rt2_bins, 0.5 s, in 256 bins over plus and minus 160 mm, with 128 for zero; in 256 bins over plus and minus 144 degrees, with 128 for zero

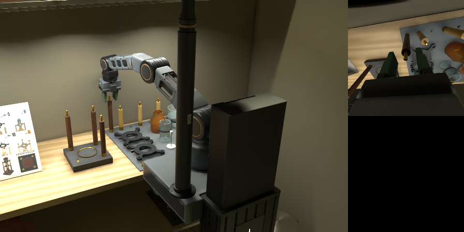R 705 113 198, 17 0 -98, 0 -100 0, 44. Base. Camera -929 735 880, 78 -47 -41, -51 -86 2

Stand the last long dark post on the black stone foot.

0 133 128 99 128 128 128 244 128 128 128
